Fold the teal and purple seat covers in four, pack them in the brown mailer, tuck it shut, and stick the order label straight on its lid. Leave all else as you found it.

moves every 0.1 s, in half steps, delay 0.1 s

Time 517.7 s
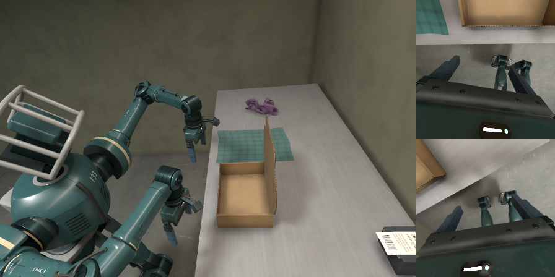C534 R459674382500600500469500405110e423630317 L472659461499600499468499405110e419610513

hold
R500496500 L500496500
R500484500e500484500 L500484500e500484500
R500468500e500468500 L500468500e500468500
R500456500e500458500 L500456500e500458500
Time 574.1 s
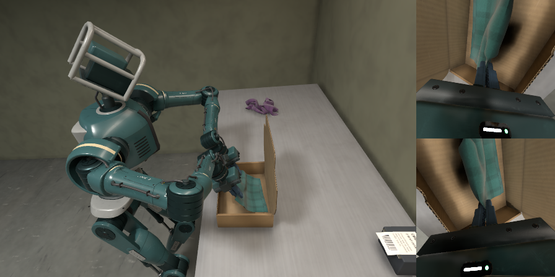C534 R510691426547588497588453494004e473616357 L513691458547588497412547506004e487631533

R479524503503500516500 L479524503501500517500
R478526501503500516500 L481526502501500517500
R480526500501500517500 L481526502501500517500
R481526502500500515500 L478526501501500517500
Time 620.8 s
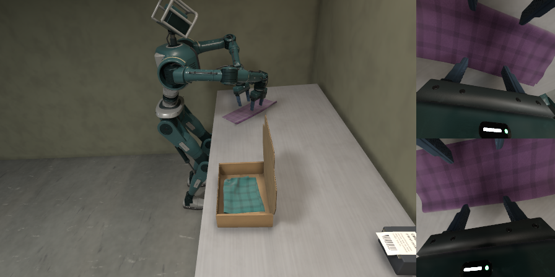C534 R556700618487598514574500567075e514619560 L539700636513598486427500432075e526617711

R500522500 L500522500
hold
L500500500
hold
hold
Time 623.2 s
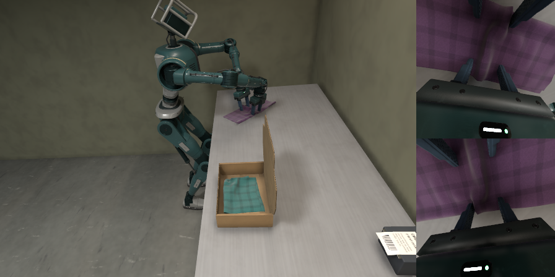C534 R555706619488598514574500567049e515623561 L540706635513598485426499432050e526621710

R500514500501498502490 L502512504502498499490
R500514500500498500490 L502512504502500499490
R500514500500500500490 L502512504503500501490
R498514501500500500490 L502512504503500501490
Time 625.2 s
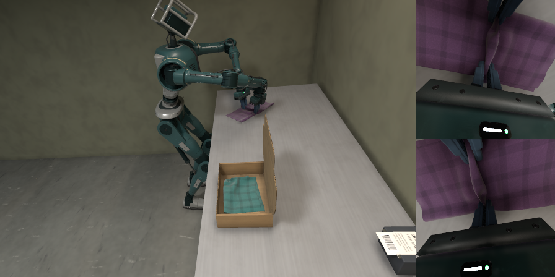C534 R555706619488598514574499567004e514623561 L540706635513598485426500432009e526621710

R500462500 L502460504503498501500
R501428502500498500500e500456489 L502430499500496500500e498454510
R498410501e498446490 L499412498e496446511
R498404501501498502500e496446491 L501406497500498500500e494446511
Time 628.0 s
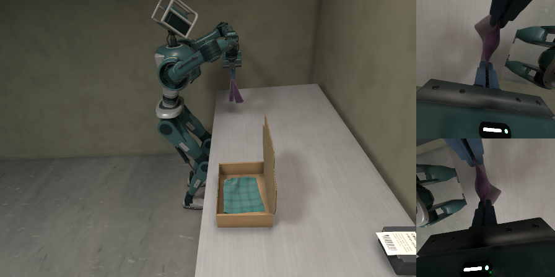C534 R522646624501598520600500492004e495580543 L524646645498598481400500508004e517596729

R500500500
hold
hold
R500500500500502500500
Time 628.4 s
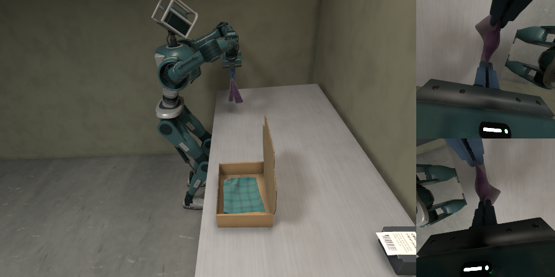C534 R522646624501598520600500492004e495580543 L524646645498598481400500508004e517596729

hold
hold
hold
hold
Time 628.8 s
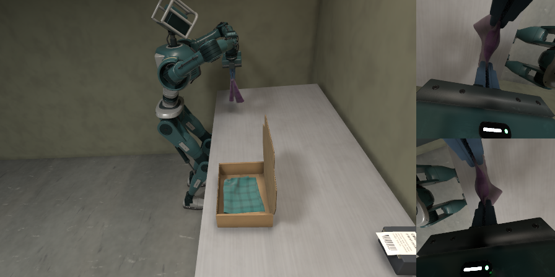C534 R522646624501598520600500492004e495580543 L524646645498598481400500508004e517596729

hold
B500498500
B500496500
B499494500
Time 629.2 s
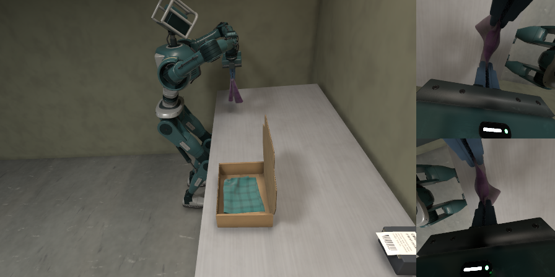C534 R522646623501598519600500492004e495580543 L524646644498598481400500508004e517596729

B499492500
B499490500
B499489500
B498487500
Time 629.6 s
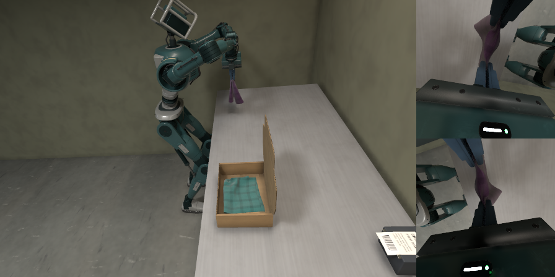C534 R521646619501598519600500492004e494580539 L523646641498598481400500508004e517596726

B498485500
B498484500
B499483500
B498481500
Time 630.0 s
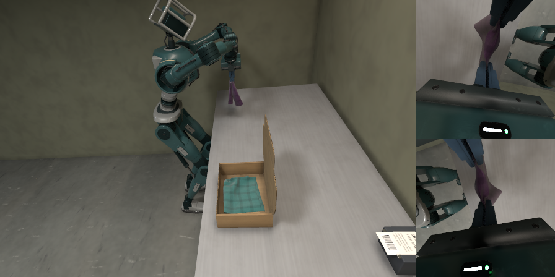C534 R520646613501598520600500492004e493580533 L522646634498598481400500508004e515596719

B498479500
B497477500
B497475500
B497475500
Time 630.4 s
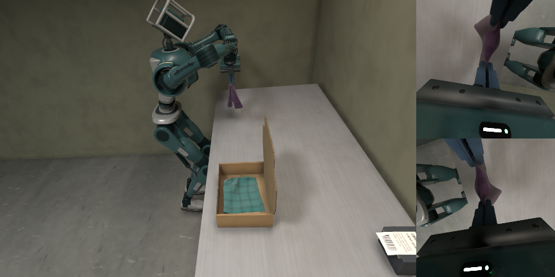C534 R518646602501598520600500492004e491580521 L520646623498598481400500508004e513596708

B498473500
B497472500
B497470500
B497469500
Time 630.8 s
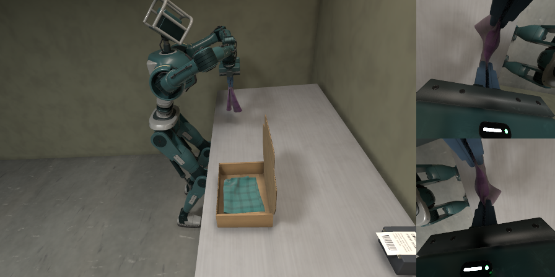C534 R516646591501598520600500492004e489580513 L518646613498598481400500508004e512596699

B497468500
B496467500
B496466500
B496465500
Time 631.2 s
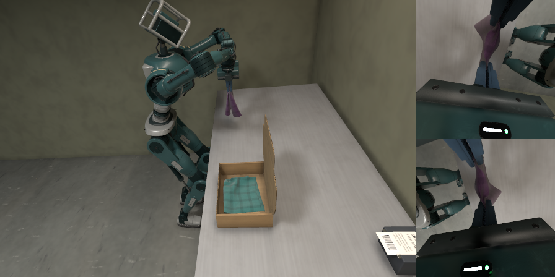C534 R513646577501598520600500492004e487580499 L515646599498598481400500508004e509596685

B496464500
B496463500
B496463500
B496463500
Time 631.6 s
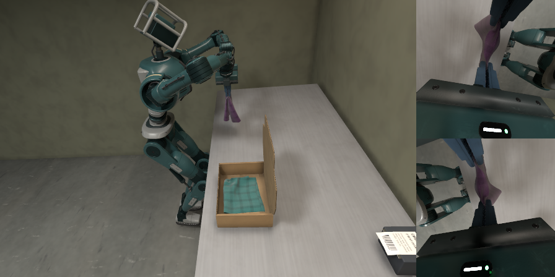C534 R510646562501598520600500492004e484580483 L512646583498598481400500508004e506596669

B496461500
B496460500
B496461500
B496460500
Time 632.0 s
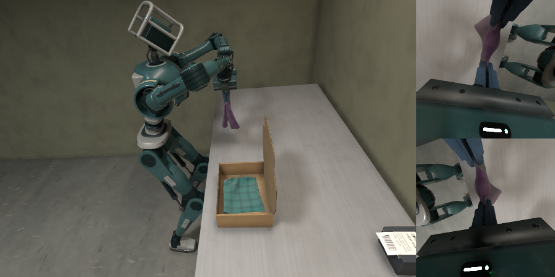C534 R507646545501598520600500492004e481580466 L509646566498598481400500508004e503596653

B496460500
B496460500
B495459500
B495460500
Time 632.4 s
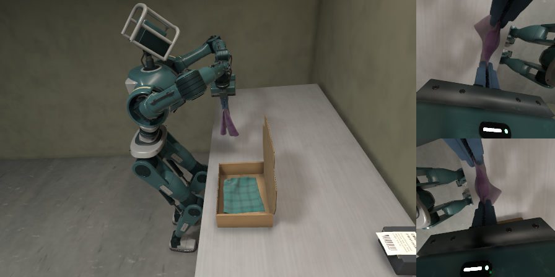C534 R504646527501598520600500492004e478580449 L506646548498598481400500508004e500596635

B496460500
B496460501
B496460501
B496460500
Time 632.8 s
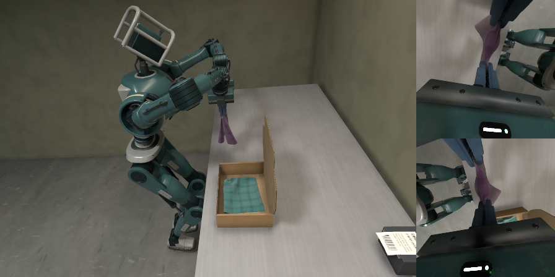C534 R501646510501598520600500492004e474580431 L503646531498598481400500507004e497596618

B496461499
B495460500
B496461500
B496462500
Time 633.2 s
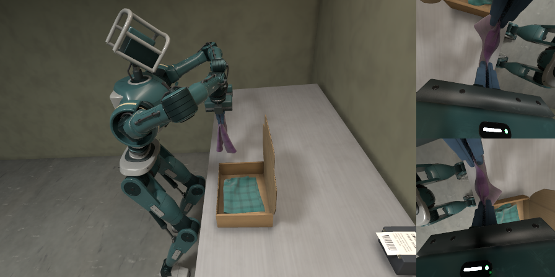C534 R498646492501598520600500492004e471580414 L499646513498598481400500507004e493596600

B496463500
L501500502500502500500 B496464500
B496464500
B496465500
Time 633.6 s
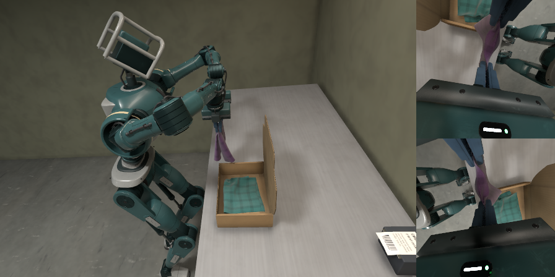C534 R494646474501598520600500492004e467580394 L496646495498598481400500508004e490596580

B496466500
B497467500
L500500500 B497469500
B497470500
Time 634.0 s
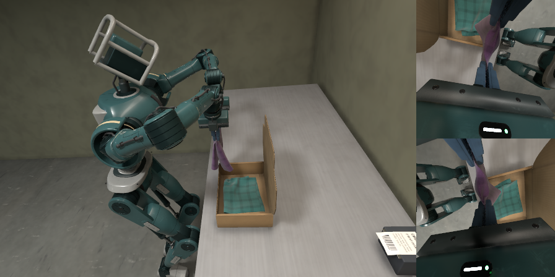C534 R492646461501598520600500492004e465580383 L494646483498598481400500508004e488596569

B497471500
B497472500
B497473500
B497475500
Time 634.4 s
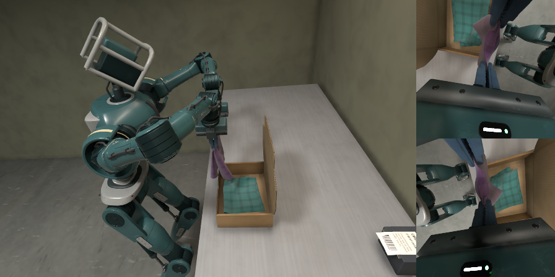C534 R490646449501598520600500492004e463580370 L492646470498598481400500508004e485596556

B497476500
B498477500
B498479500
B498481500
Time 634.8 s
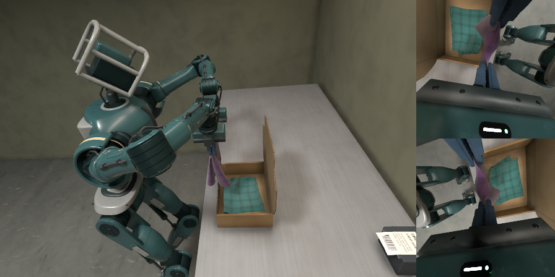C534 R488646439501598520600500492004e461580359 L490646460498598481400500508004e483596545

B498482500
B498484500
B498486500
B499487500
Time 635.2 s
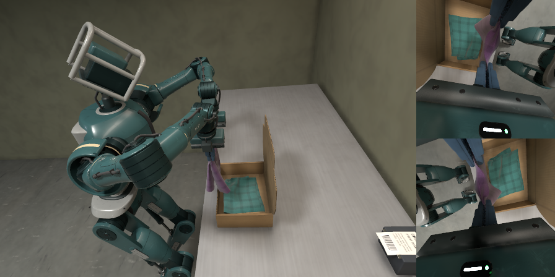C534 R486646431501598520600500492004e460580351 L488646452498598481400500508004e482596538

B499489500
B499491500
B499493500
B500494500
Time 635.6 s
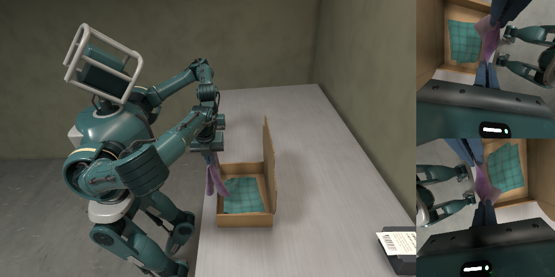C534 R485646426501598520600500492004e459580346 L487646448498598481400500508004e481596532

B500496500
hold
hold
hold
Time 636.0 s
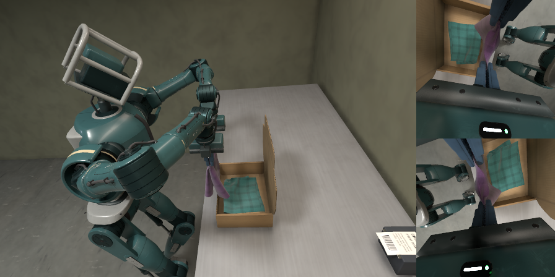C534 R485646425501598520600500492004e459580345 L487646446498598481400500508004e481596531

hold
hold
hold
hold
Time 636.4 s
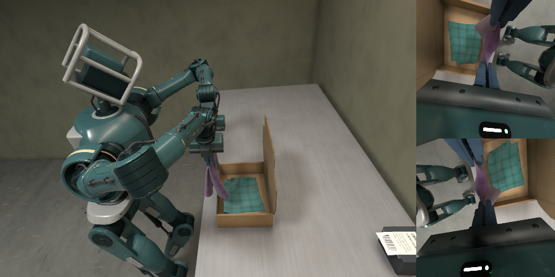C534 R485646425501598520600500492004e459580345 L487646447498598481400500508004e481596531

hold
hold
hold
hold
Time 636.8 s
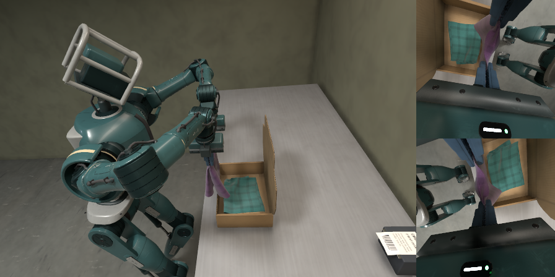C534 R485646425501598520600500492004e459580345 L487646447498598481400500508004e481596531

hold
R526500499499500494500 L525500502499500494500
R553502500499500487500 L554502502499500487500
R572504500499500483500 L573504502499500483500
R586502500498500481500e514500520 L584504501498500481500
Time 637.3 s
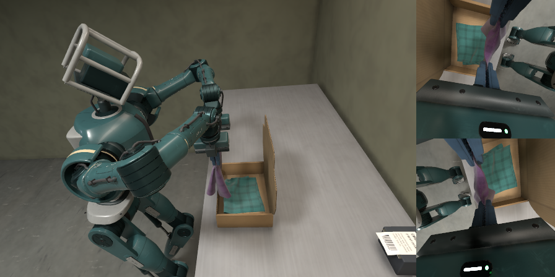C534 R495646426509598519599492492004e461581347 L497646447506598480401507508004e481597531

R590502501497500479500e515500524 L589502501497500479500
R590502501498500477500e516504521 L589502501498500477500
R587506498497500475500e515506518 L586506500497500475500
R581508498499500474500e515506518 L581512498497502475500
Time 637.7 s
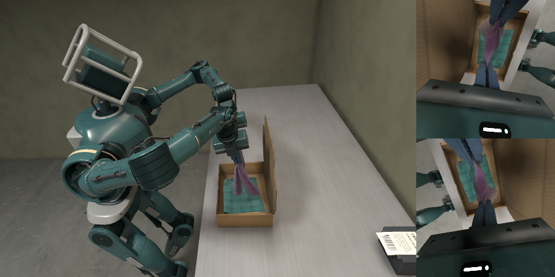C534 R513647426522596518597479492004e463582351 L514647447519596479403521508004e482599530

R565516499499502474500 L566518501499502474500
R550524499498502472500 L548524500499500474500
R537528499497500473500 L535528499497500473500
R527530497497500475500 L526530499497500475500
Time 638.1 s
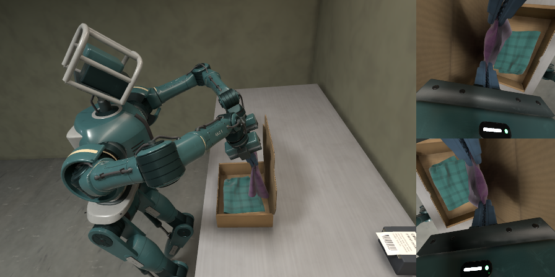C534 R526651426540590516592461492004e466583354 L527651447536590478408539508004e483601530

R521534497498500477500 L521534497498500477500e500510504
R517536499499500478500 L518536496498500477500
R511542500498500481500e510510508 L513540499497500479500
R504546500500500485500e512516508 L502546499498500486500
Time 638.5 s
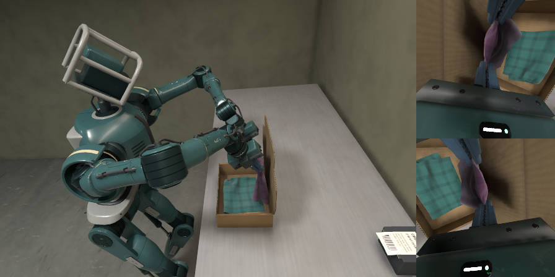C534 R530659425555582515584446493003e468585355 L532659446552582476416554507004e483604531

R487550501500500496500e511520504 L485550500498500496500
R470552501501500506500e509520500 L470550502501500506500
R460550503502500514500 L462550504502500514500
R456548505502500519500 L458548504502500519500
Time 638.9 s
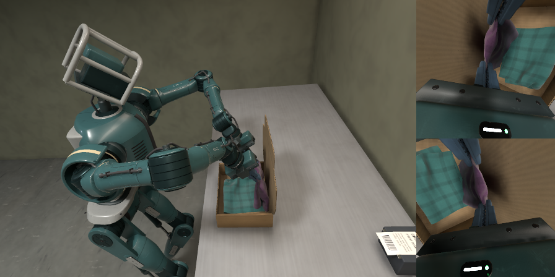C534 R527670426555582515583445493003e470589356 L528670447552582476417555506004e484610531

R458546504500500520500 L456548505502500519500
R458546504501500517500 L456546505501500517500
R458544504500500515500 L458544504500500515500
R461540502502500514500 L461542502502500514500
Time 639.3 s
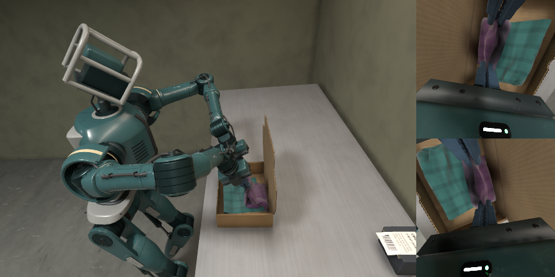C534 R517680426544588516590457492003e472593356 L519680448541588477410543507004e484614532

R464538503501500513500e505514502 L464538503501502513500
R464538503501500513500e506514504 L464536503501502513500
R464536503500498511500e506516504 L464536503500500511500
R464536503500500511500 L464538503500500511500
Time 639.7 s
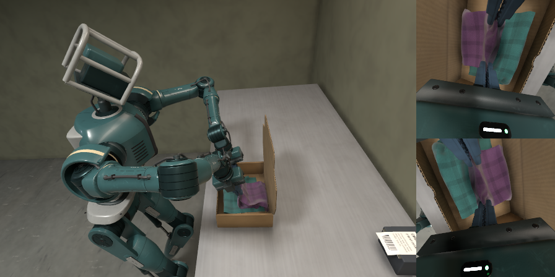C534 R509688427535592517594466492003e473597356 L511688448532592478406534508004e484618532

R466538502500500511500 L466536502500500511500
R469536503500500511500 L468534501500500511500
R469532503501500508500 L468532501502500510500e502510495
R472528502501500508500 L470528502501500508500e501508497
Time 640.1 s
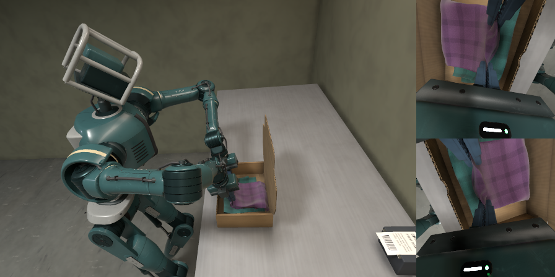C534 R501697428528595517596473492003e475603357 L502697449524595479404526508004e484623532

R483516501 L483516501
L496506502499500503500
L500502500
L500500500
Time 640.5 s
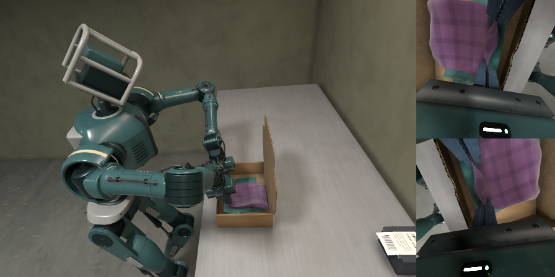C534 R499699428526595518597475492003e475604357 L500699449522595478403524508004e484624532

hold
R500500500500500500528 L500500500500500500528
hold
L500500500
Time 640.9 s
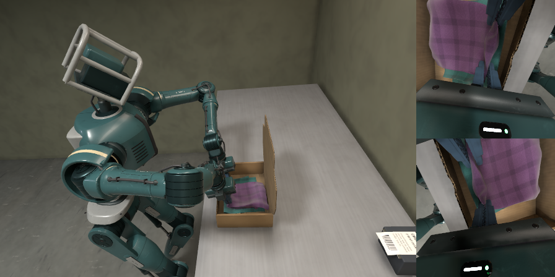C534 R499699428526595518597475492003e475604357 L500699449522595478403524508013e484624532

hold
hold
hold
hold
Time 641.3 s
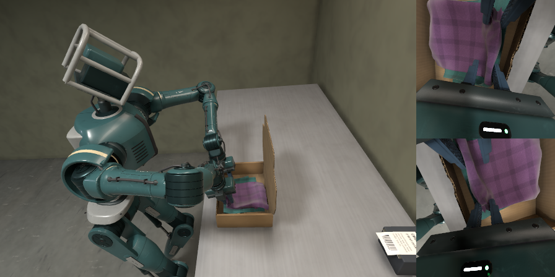C534 R499699428526595518597475492023e475604357 L500699449522595478403524508032e484624532

hold
R500498500 L500498500
R492486501500500504500 L492486501501498502500
R485470500501500508500 L486470502502498505500
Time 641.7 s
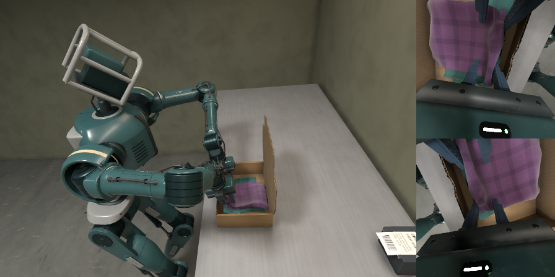C534 R498699428525595518597476492031e475604357 L500699449522595478403524508032e484624532

R489456500502498510500 L487454500502500510500
R496446500500498511500 L496446500501500513500
R502444499499500512500e487466491 L502444499501500513500
R503450501500500511500e489472494 L503450501500500511500
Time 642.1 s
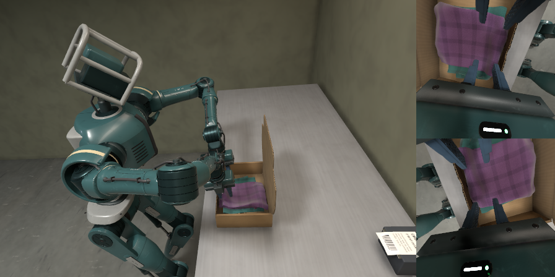C534 R496688428518597518598484493031e473598354 L498688449515597480402516507032e483619533

R503470501501500508500 L502470499501500506500
hold
R500500500
hold
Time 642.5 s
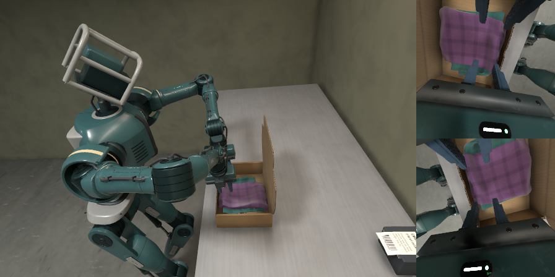C534 R497683428513597519599488493031e471595353 L498683449511597480401512507032e483615533

hold
R511482480497500503508 L515482524502500505508
R522464457495500509500 L531464549504500509500
R532448439497502512500 L542450569505498511500
R535440427500502513500 L548440581504500514500
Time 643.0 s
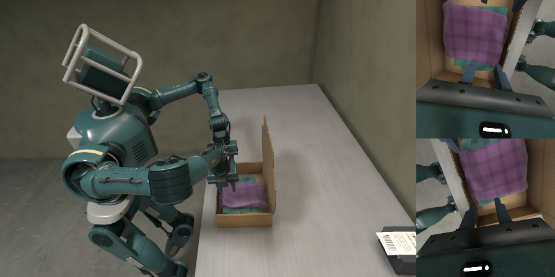C534 R499679424510598517599491493039e469594350 L502679454508598481401509508040e481613536

R532436420507500510500e456494441 L548436586497500512500e463478554
R528432412514500507500 L546434591487500510500e455484560
R524432408522500501500 L540434592476500506500
R526436407530500498500 L539436590471500504500
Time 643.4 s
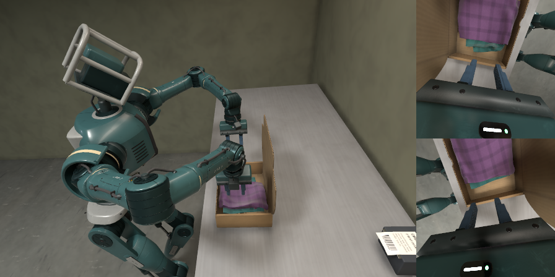C534 R506665406502597522600499492039e459593337 L512665473499597478400501508040e473609549

R538442410540500497500 L552442582462500504500
R555448418547498496500 L566448569453500504500
R568462436548498496500 L575464549450500505500
R571474457547500496500e514534502 L576476531453500504500
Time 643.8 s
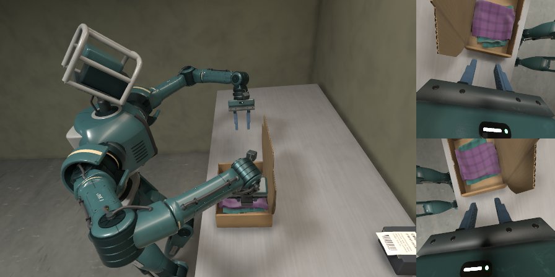C534 R515651387504587550600500492039e447602323 L523652490496587450400500507040e463613559

R560484473538500496500 L563484518462500504500
R543488483527500497500 L544490509474500501500
R522494490514502498500 L524496504487500500500
L507498501496500500500
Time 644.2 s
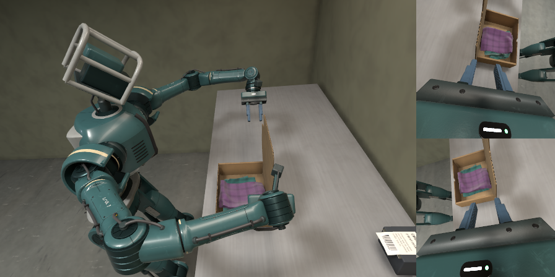C534 R528647380506568573600500492039e451608324 L537647496494568427400500508040e468617555

hold
hold
R482506513487500501469 L481506491514498498469
R461514526472498502500 L456514480530498498500e477476522
